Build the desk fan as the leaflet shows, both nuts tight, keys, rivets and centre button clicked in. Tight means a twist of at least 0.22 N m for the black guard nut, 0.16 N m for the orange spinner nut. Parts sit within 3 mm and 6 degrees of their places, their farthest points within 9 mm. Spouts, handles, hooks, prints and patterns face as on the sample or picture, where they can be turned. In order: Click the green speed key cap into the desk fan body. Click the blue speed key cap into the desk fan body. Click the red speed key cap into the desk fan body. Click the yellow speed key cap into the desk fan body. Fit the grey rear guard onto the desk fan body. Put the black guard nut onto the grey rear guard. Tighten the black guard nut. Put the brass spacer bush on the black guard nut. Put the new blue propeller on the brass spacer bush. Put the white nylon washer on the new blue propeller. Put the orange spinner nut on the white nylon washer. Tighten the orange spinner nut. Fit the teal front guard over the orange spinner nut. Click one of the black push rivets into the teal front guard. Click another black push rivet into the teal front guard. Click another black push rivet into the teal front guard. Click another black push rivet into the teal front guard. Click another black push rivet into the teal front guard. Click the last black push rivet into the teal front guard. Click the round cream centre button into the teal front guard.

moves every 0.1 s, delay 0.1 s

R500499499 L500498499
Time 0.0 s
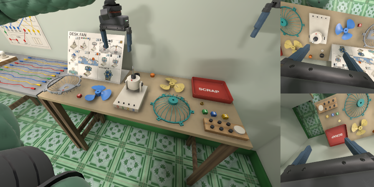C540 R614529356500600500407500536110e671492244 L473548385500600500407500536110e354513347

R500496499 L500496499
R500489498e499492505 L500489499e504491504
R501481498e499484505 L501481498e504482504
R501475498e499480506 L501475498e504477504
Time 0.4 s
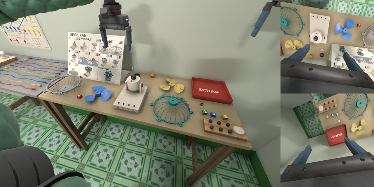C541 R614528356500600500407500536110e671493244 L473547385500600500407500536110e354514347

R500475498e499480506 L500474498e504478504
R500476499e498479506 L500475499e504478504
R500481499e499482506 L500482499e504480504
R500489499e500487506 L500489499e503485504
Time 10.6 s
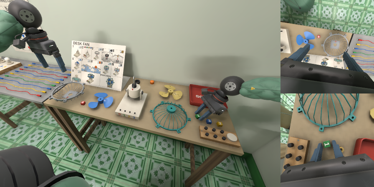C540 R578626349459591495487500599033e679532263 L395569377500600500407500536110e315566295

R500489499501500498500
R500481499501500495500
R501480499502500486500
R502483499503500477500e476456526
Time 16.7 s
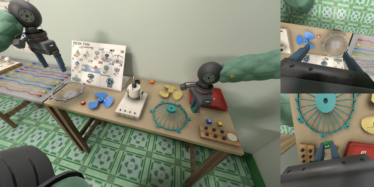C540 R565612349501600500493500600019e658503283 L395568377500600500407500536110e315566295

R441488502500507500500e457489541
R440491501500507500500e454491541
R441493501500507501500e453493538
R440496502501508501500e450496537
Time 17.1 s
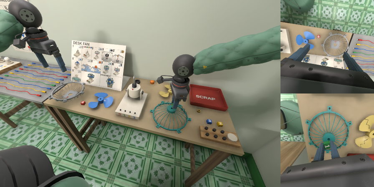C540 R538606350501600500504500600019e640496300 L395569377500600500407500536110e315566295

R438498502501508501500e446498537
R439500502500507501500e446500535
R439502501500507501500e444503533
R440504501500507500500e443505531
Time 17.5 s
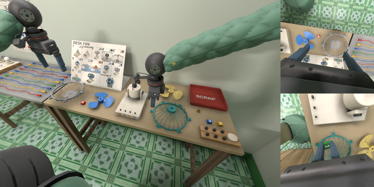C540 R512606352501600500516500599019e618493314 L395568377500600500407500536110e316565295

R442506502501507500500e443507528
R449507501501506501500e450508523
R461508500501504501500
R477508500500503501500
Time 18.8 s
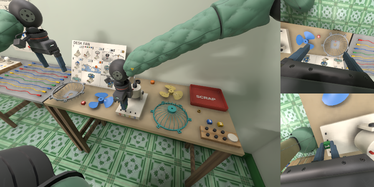C540 R479612353500600500528500596019e588497328 L396569376500600500407500536110e316565295

R501507499
R501509499
R501508499
R500506499
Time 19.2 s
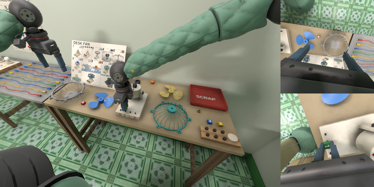C540 R479615353500600500528500596019e587498329 L396569376500600500407500536110e316565295

R500504499
R501504499
R501503499
hold
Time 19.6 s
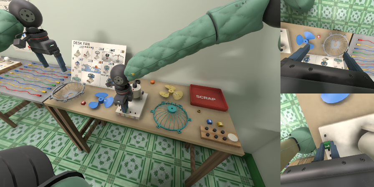C540 R479618353500600500528500596019e587500330 L396569376500600500407500536110e316565295

hold
hold
R500502498
R500505498
R501506499
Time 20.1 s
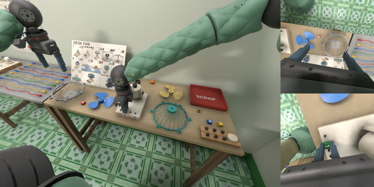C540 R479619353500600500529500596019e586500330 L396569376500600500407500536110e316565295

R501506499
R501507499
hold
hold
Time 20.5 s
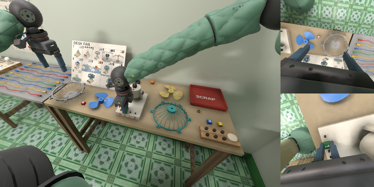C540 R479620354500600500529500596019e586501331 L396569377500600500407500536110e316565295

R501503499
R501499499500500500510
R501499499500500500508
hold
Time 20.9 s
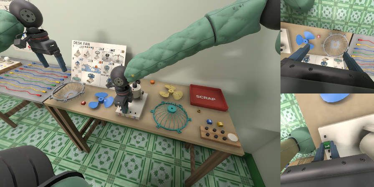C540 R479620353500600500529500596019e586501331 L396569377500600500407500536110e316565295

hold
hold
hold
hold
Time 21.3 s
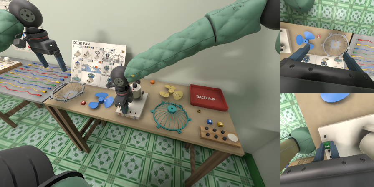C540 R479620353500600500529500596023e586501331 L396569376500600500407500536110e316565295

R500498499
R500496498
R503489498e500497498
R510481498500500500503e508494495
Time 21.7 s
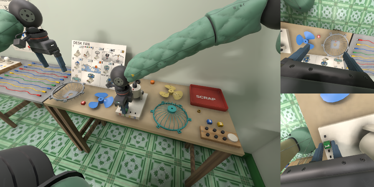C540 R479619353500600500529500596027e586501330 L396569376500600500407500536110e316565295

R527478496500499500500e525491489
R544479494e540490483
R557484492500499500500e550494479
R563489492500498500500e553497477
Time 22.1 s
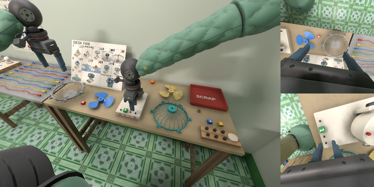C540 R494610352500600500528500596030e598494324 L396568376500600500407500536110e316565295

R564494492e554499474
R564497491500499500500e553503472
R565499491e552506469
R564500492500498499500e549507468
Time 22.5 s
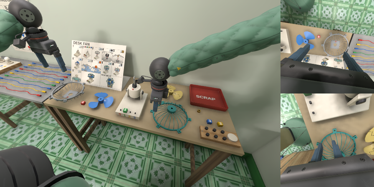C540 R522608348500600500525500597030e623493311 L396568376500600500407500536110e316565295

R565502492e548509466
R566502491500499500500e547510462
R566504491500499500500e545512460
R564506491500498499500e542514460
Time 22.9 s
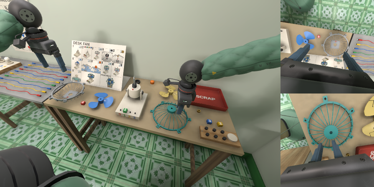C540 R550610345499600500523500597030e646495293 L395569377500600500407500536110e315566295

R564507492e539516459
R561508492499499499500
R555510492499499500500e538533463
R545510494500499500500e531533470
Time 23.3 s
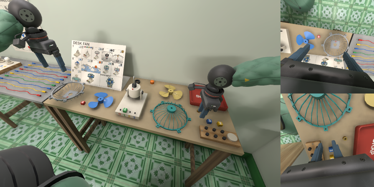C540 R578613341500600500521500598030e665502273 L395568377500600500407500536110e315566295

R531510496
R516508498
R506504499
R501500499
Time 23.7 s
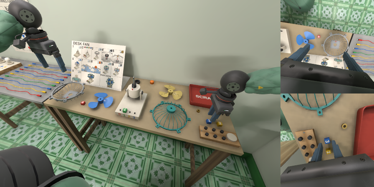C540 R588618340500600500520500598030e674512262 L395568377500600500407500536110e314566295

hold
hold
hold
hold
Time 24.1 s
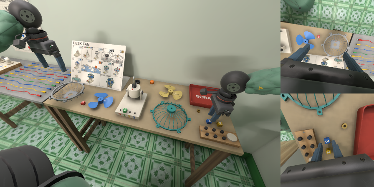C540 R589618340500600500520500598030e674512262 L395569377500600500407500536110e315566295

hold
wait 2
R501503499e500508505
R501508499e503516505
R501511499e504522506
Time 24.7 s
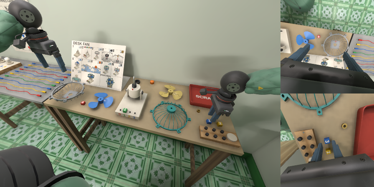C540 R589619340500600500520500598030e675513262 L395569377500600500407500536110e315566295

R500513498e503519507
R500512498
R500509499
R500507499
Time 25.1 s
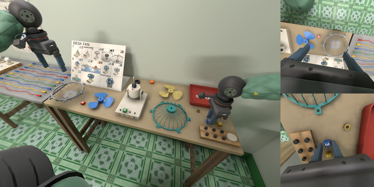C540 R589624340500600500520500598030e676520263 L395569377500600500407500536110e315566295

R501504499
hold
hold
R500499498500499500470
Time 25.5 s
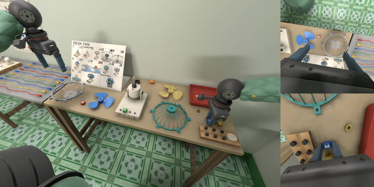C540 R589627340500600500520500598030e676521264 L395569377500600500407500536110e315566295

hold
hold
hold
hold
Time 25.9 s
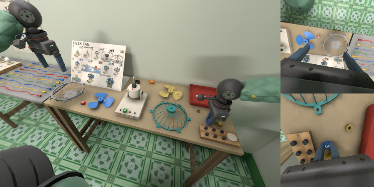C540 R589627340500600500519500598019e676521264 L395569377500600500407500536110e315566295

hold
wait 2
R499490499 L507505498501515500500
R494481500 L513514497501531500460
R480474501500501500500 L516526496500540500460e501499502
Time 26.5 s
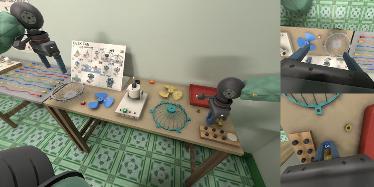C540 R588624340500600500520500598019e676521264 L397571377500600500414500551110e315566295

R465473502 L517536497500543500460e501503502
R452475504500501500500e474481537 L518546497500544500500e499502501
R445478505500502500500e468481543 L518553497500544500460e500501500
R443482504e465484544 L517553497500541499460e501499499
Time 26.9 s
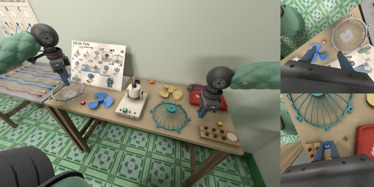C540 R571613342501600500521500598019e669513273 L404589376500600500462500592070e315567294

R441486504501501501500e462488546 L516554496500539499500e500498502
R442488504501502501500e460490545 L513546496501530500500e501497504
R442490504e457491544 L510537497501522500500e501496505
R440492504500501500500e453494545 L506526498501513500500
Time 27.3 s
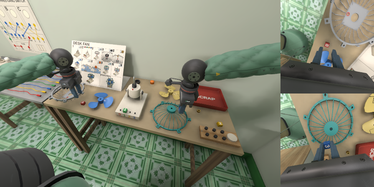C540 R549608344501600500524500597019e653506291 L410609375500600500509500600030e315567293

R442493505500502500500e453496541 L502514499500505499500
R440495505e451496540 L501505499500502499500
R441497504500501501500e449500538 L501500498
R443501504500501501500e449503535
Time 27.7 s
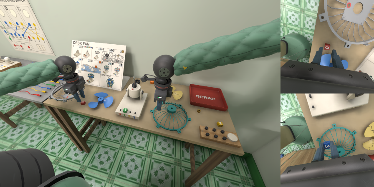C540 R519606347501600500526500597019e632502309 L412618374501600500522500598030e315567293

R444504504500502501500 L501498499
R454507503
R465510502
R480511501
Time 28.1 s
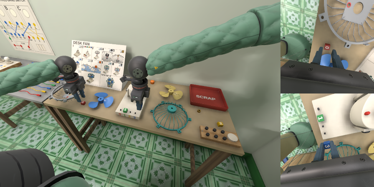C540 R497608349501600499528501596019e612503322 L412618374501600500522500598030e316567293

R491509500
R498504499
R500500499501501500500
hold
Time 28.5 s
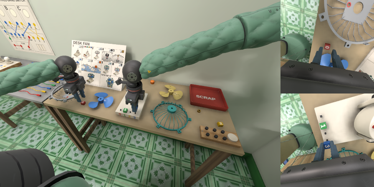C540 R493612349500600499528501596019e606505326 L412618374500600500522500598030e315566293

hold
hold
hold
hold
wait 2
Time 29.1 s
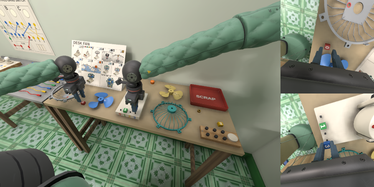C540 R493612349500600500529500596019e605505326 L412618374501600500522500598030e315567293

R501503499500499500500
R501508499
R501509499
R501508498e496505504
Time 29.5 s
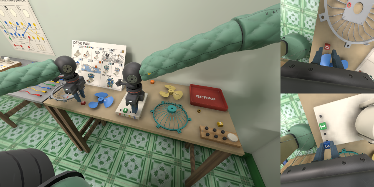C540 R493614350500600500528500596019e605506327 L412618374501600500522500598030e315567293

R501507498
R500505499
R500504499
R501503499
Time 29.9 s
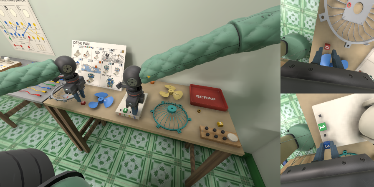C540 R493617349501600500528500596019e604507328 L412618374501600500522500598030e315567293

hold
hold
hold
R501502499
R501505499
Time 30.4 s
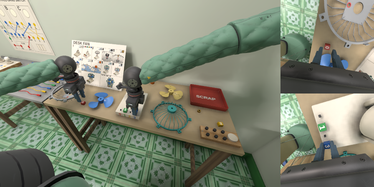C540 R493618349500600500528500596019e605508328 L412618374501600500522500598030e316567293

R501506499
R501506499
R501507499
hold
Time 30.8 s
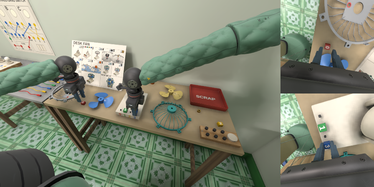C540 R493620350500600500528500596019e604509329 L412618375501600500522500598030e315567294

hold
L500502499
L500507498
L500510498500499500500
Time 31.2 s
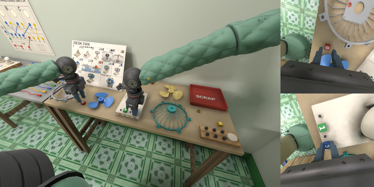C540 R492620350500600500528500596019e604509329 L412619375500600500522500598030e315566294

L500511498e500493502
L500511499
R501506499 L501510499
R501503499 L501506499
